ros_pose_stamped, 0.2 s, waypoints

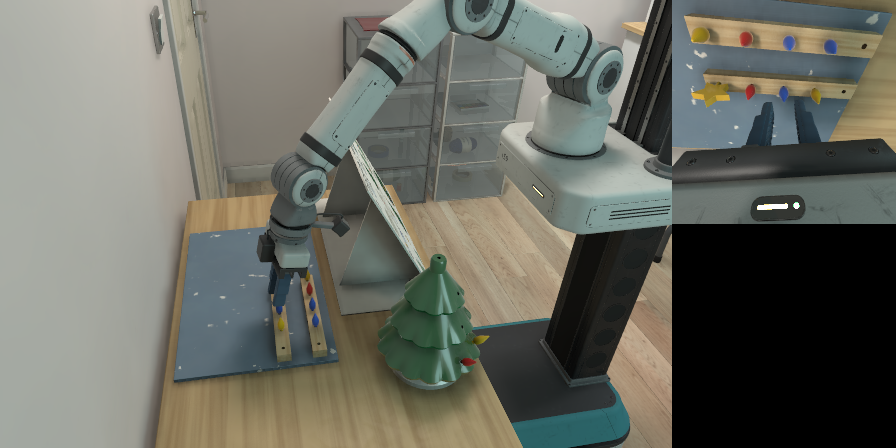R 713 244 873, 22 4 -97, -17 99 0, 24. Base. Camera 732 964 1494, -14 -82 -56, -99 17 0
pose: {position: {x: 0.7132, y: 0.2440, z: 0.8726}, orientation: {x: -0.083, y: 0.990, z: 0.009, w: 0.112}}
gripper: {position: 0.0238}
base: {forward: 0.0000, left: 0.0000, turn_left: 0.000}

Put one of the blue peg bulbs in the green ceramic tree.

pose: {position: {x: 0.7125, y: 0.2439, z: 0.8653}, orientation: {x: -0.082, y: 0.990, z: 0.009, w: 0.112}}
base: {forward: 0.0002, left: 0.0000, turn_left: 0.000}
